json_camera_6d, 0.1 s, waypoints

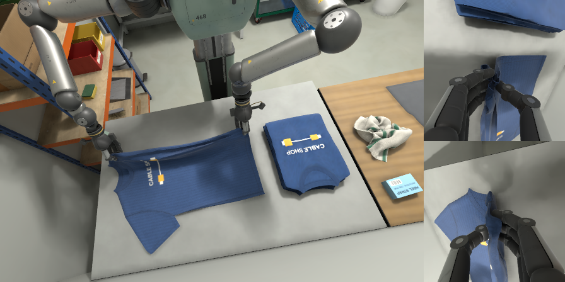R -450 74 903, 16 72 68, -12 -67 74, 2, tips 0 -8 144, 23 4 145, 0 12 147, -23 6 145. L 147 -44 889, 15 72 67, 11 67 -74, 6, tips 0 9 142, 23 -9 145, 0 -14 146, -23 -11 145. Base. Camera 1709, -10 -42 -90
{"right": {"position": [-0.450, 0.074, 0.903], "rotation": [-0.980, 0.198, 0.019, -0.120, -0.666, 0.736], "gripper": 0.002, "thumb": [0.000, -0.008, 0.144], "index": [0.023, 0.004, 0.145], "middle": [0.000, 0.012, 0.147], "ring": [-0.023, 0.006, 0.145]}, "left": {"position": [0.147, -0.044, 0.889], "rotation": [0.982, -0.185, -0.020, 0.111, 0.665, -0.738], "gripper": 0.006, "thumb": [0.000, 0.009, 0.142], "index": [0.023, -0.009, 0.145], "middle": [0.000, -0.014, 0.146], "ring": [-0.023, -0.011, 0.145]}, "base": [0.000, 0.000, 0.000]}

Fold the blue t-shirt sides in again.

{"right": {"position": [-0.449, 0.065, 0.911], "rotation": [-0.980, 0.198, 0.019, -0.121, -0.673, 0.729], "gripper": 0.000, "thumb": [0.000, -0.001, 0.140], "index": [0.023, 0.004, 0.145], "middle": [0.000, 0.004, 0.145], "ring": [-0.023, 0.004, 0.144]}, "left": {"position": [0.148, -0.054, 0.897], "rotation": [0.982, -0.186, -0.020, 0.112, 0.673, -0.731], "gripper": 0.000, "thumb": [0.000, 0.004, 0.140], "index": [0.023, -0.009, 0.145], "middle": [0.000, -0.008, 0.144], "ring": [-0.023, -0.009, 0.144]}, "base": [0.000, 0.001, -0.001]}
